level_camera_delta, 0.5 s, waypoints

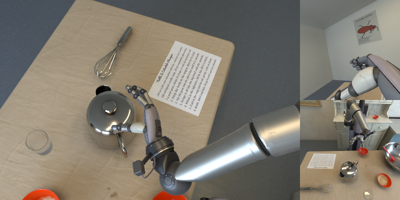R -44 600 289, -84 27 47, 34 -42 84, 81, tips 13 -10 103, 18 89 104, 3 90 105, -11 90 102. Camera 1692, 3 89 46, 100 -3 0

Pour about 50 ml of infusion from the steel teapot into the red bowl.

R494559484520468468500
